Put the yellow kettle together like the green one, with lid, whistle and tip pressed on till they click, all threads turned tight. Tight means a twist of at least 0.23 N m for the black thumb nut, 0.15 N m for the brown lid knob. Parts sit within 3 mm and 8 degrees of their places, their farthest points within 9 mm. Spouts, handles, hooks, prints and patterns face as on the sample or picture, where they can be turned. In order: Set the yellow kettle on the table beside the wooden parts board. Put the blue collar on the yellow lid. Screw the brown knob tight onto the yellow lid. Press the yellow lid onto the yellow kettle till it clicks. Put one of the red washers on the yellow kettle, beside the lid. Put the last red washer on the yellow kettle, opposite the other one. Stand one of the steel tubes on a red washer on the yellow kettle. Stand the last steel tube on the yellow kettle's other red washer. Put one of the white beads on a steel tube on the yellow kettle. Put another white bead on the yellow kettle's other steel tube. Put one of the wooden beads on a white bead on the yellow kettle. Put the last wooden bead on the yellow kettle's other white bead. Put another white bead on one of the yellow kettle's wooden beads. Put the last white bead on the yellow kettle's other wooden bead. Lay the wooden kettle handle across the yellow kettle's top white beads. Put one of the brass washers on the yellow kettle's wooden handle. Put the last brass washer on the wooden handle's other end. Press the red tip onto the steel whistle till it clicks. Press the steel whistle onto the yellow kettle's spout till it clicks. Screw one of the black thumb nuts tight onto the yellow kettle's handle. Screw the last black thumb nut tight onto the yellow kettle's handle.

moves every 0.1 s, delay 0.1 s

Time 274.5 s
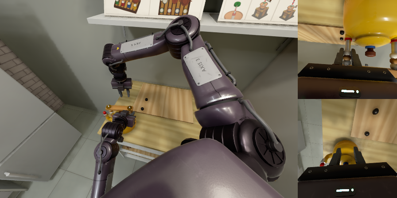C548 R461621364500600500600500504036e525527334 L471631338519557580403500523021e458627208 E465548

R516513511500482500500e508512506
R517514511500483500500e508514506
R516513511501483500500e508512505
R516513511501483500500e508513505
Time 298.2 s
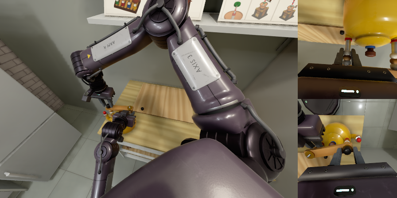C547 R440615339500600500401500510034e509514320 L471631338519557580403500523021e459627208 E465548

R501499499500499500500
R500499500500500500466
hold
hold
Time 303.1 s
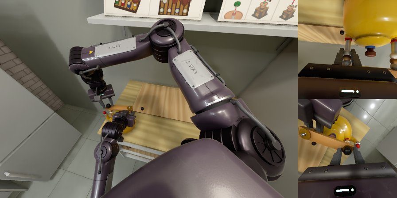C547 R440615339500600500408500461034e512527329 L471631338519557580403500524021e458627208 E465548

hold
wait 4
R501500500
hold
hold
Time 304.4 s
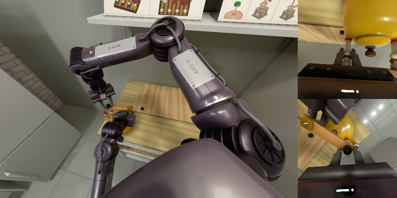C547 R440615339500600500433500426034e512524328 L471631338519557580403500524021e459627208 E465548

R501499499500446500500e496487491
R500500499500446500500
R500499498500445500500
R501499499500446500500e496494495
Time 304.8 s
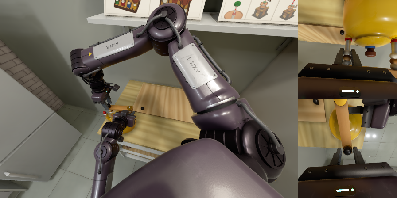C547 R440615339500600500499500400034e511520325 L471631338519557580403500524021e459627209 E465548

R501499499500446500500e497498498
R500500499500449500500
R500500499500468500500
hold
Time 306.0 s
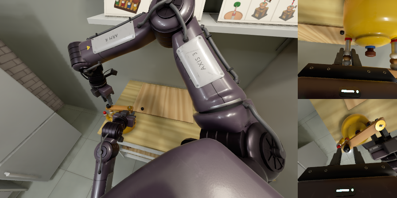C547 R443608340500600500582500443034e513513322 L472631338519557580403500524021e459627209 E465548

R512500506500482500500e509503506
R513501507500482500500e510503506
R514501507500482500500e510502505
R515500508501482500500e511504506
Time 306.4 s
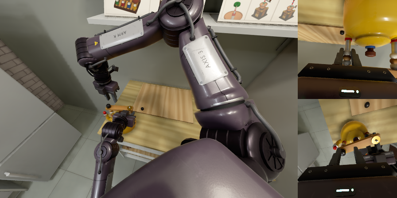C547 R449607344500600499596500471037e520514325 L471631338519557580403500524021e459627208 E465548

R515500508501481500500e510503505
R514501507500481500500e509503505
R513502507500482500500e510505506
R514503507500482500500e509504505
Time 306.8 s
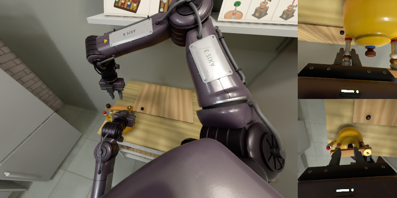C547 R454607347500600500600500496037e524514327 L471631338519557580403500524021e458627208 E465548

R514504507500482500500e509503504
R514505507500482500500e509506506
R514507507500481500500e508507506
R514510507500481500500e508505505
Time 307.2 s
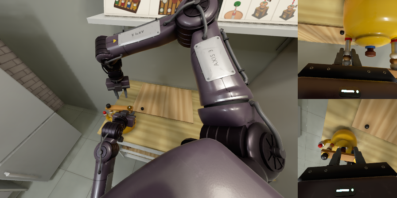C547 R460609351500600500597500523037e529516330 L471631338519557580403500523021e458627208 E465548

R514512507500482500500e508509506
R514514507501482500500e508513508
R514518507501482500500e509517509
R514521507500482500500e508517509
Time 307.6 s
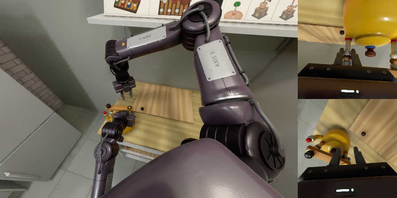C548 R467615355500600500587500550037e534520332 L471631338519557580403500523021e458627208 E465548

R514524507500481500500e507519509
R513525507500481500500e507519508
R514525507500482500500e507520507
R514524507500482500500e508519506
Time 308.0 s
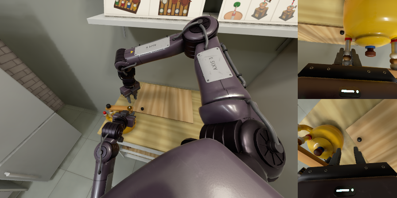C548 R473626358500600500569500573037e538528336 L471631338519557580403500523021e458627208 E465548

R514524507500482500500e508521506
R513524507501481500500e507519505
R514525507501481500500e507521505
R514525508500482500500e506519504
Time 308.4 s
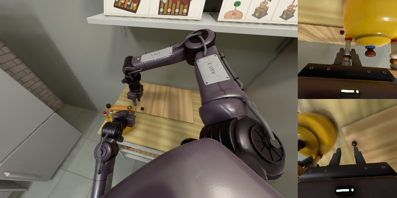C548 R479637362500600500546500589037e542536338 L471631338519557580403500523021e458627208 E465548

R513523507500483500500
R511520505500485500500
R508514504500489500500e503510501
R505509502500493500500e503510501
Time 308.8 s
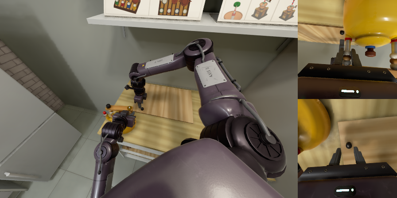C548 R485648365500600500521500598037e545542339 L471631338519557580403500523021e458627208 E465548

R503503500501497500500e502508501
Re500501500
R500500498500500500500
R499499499
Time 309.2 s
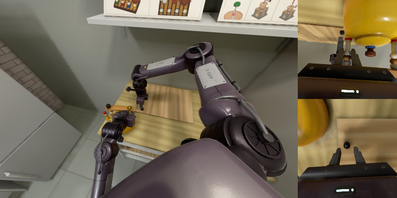C548 R486650366500600500515500599037e546545340 L471631338519557580403500523021e458627208 E465548

hold
R500500499
R500505498
R499511498
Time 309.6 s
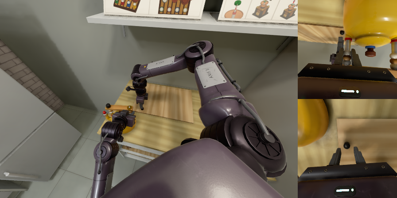C548 R486650366500600500515500599037e546544340 L471630338519557580403500523021e458627208 E465548

R499514498
R500514499
R500512499
R500510499
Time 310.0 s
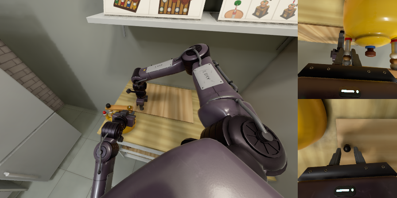C548 R486656366500600500515500599037e544548340 L471630338519557580403500523021e458627208 E465548

R500505499
R500501498
hold
R500499499500500500463
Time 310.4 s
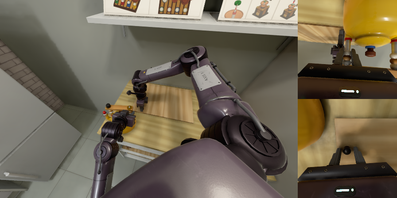C548 R486658366500600500515500599037e544549340 L471630338519557580403500523021e458627208 E465548

R500499499
hold
hold
hold
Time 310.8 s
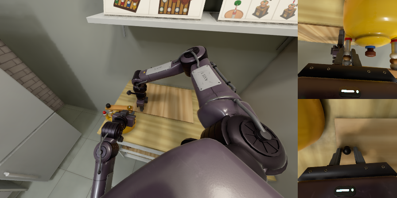C548 R486658366500600500515500599028e544549340 L471630338519557580403500523021e458627208 E465548

hold
hold
hold
R500491499 L500500499500500500515
R500481498
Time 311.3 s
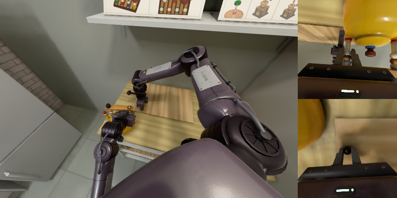C548 R486658366500600500515500599021e544549340 L471630338519557580403500523021e458627208 E465548

R499470497500499500500
R498463495500497500500
R497468494500491500500
R496477493500485500500 L500498498
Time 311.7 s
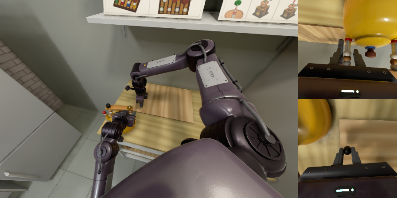C548 R485645365500600500511500599021e547543339 L471631338519557580403500523036e458627208 E465548

R495480492500483500500 L498498491
R495478491500483500500 L496499483
R495477489500483500500 L494499476
R495476490500483500500 L491499473
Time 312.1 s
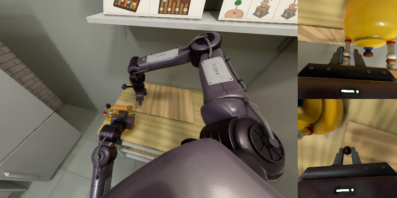C548 R483636362499600500485500599021e548537338 L470631333519557580403500523036e459628205 E465548

R495476490500483499500 L483499481
R494477490500483500500 L475500491
R494478491500483500500 L470500498
R495478491500483500500 L469500501e503497515
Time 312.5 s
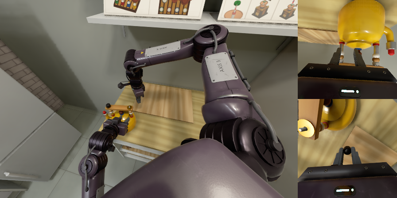C547 R481626358500600500460500592021e548532337 L461631327519557580403500523036e462627199 E465548

R495477491500483500500 L468500501e491498517
R495478490500483500500 L468499501e483501517
R494481490500483500500 L468500501e479502518
R495484491500483500500 L469499501e482501518
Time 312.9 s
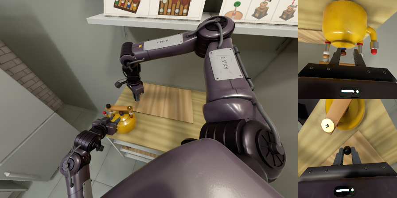C548 R479617354499600500437500578021e548527335 L447631328519557580403500523036e460627205 E465548

R496487492500483499500 L476499501
R496489492500483499500 L484499500
R495490490500483500500 L492499499
R494490489500483500500
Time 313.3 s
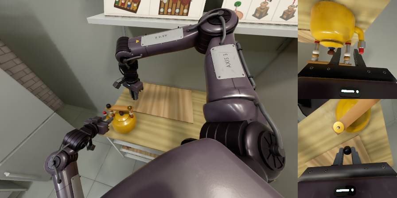C548 R477611351500600500417500556021e547522333 L438631329519557580403500523036e455627211 E465548

R494492488500483500500
R494494489500483500500e494492497
R494497490500483500500e493493497
R495498490500483500500
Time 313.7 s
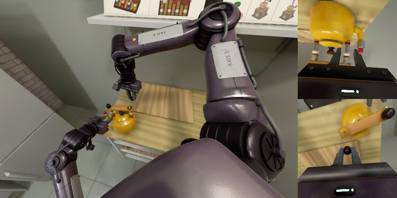C548 R474609347500600500406500535021e545520332 L438631329519557580403500523036e454628211 E465548

R495499490500484500500
R495500491500487500500
R497500493500490500500
R498500495500493500500
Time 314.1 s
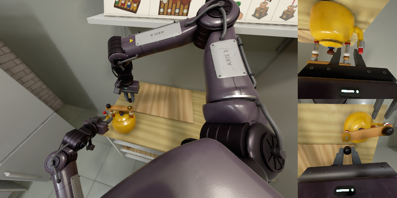C548 R472609344500600500401500513021e543518332 L438631329519557580403500523036e454627211 E465548

hold
hold
hold
R500500492
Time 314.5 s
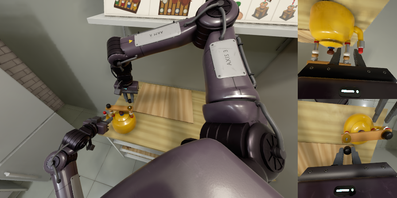C548 R472609343500600500400500509021e542518331 L438631329519557580403500523036e454627211 E465548

R499501486
R499501484
R499502485
R500503490
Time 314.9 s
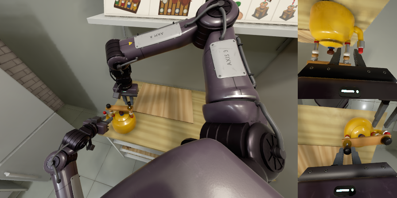C548 R471610338500600500400500509021e542518332 L438631329519557580403500523036e454627211 E465548

R500503496
R500504498
R500505498
R500506498
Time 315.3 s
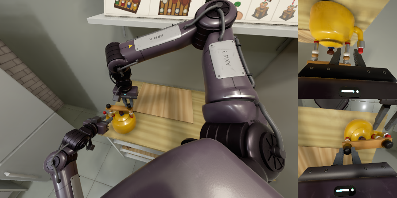C548 R471612337500600500400500509021e542519332 L438631329519557580403500523036e454627211 E465548

R500507499
R500505499
hold
hold
R500500499500522500500
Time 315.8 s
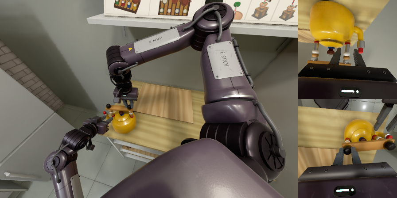C547 R471614337500600500400500509021e541520333 L438631329519557580403500523036e454628211 E465548

R500501499500545500500
R500501499500553500500e500509504
R500501499500554500500
R500501499500554500500e499503501
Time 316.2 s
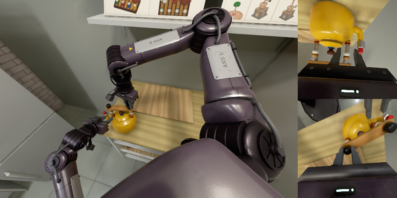C547 R471614337500600500425500566021e542523334 L438631329519557580403500523036e454627211 E465548

R500501499500554500500e498499500
R500501499500554500500
R500501499501555500500e498499500
R500501499501555500500
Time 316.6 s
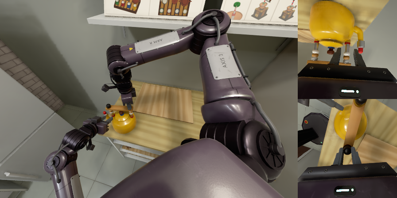C547 R471614337500600500486500599021e542524335 L438631329519557580403500523036e454628211 E465548

R500501499500554500500e498504501
R500501499500554500500e497498499
R500501499500554500500
R500501499500554500500e498503501
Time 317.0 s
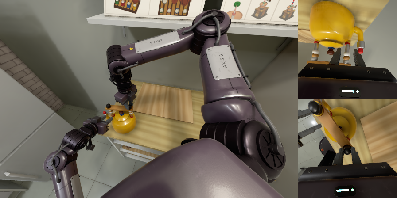C547 R471614337500600500563500577021e542523334 L438631329519557580403500523036e454628211 E465548

R500501499500554500500e496497498
R500501499500554499500
R500501499500554499500e497504502
R500501499500553500500e497498499
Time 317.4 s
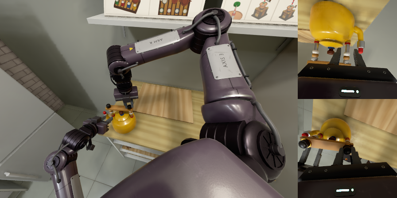C547 R471614337500600500600500507021e542523334 L438631329519557580403500523036e454628211 E465548

R500501499500554500500
R500501499500554499500e497500500
R500500499500554500500e497498499
R500500499500553500500
